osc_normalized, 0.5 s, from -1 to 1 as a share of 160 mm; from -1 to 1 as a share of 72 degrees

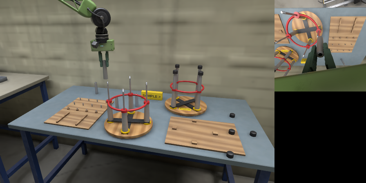R 914 -182 335, 0 0 -100, -85 52 0, 20. Base. Camera 576 -1110 584, 46 81 -37, 86 -50 -2

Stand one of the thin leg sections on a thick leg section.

[0.026, -0.055, 0.003, 0.000, 0.000, 0.000, 0.99, 0.000, 0.000, 0.000]
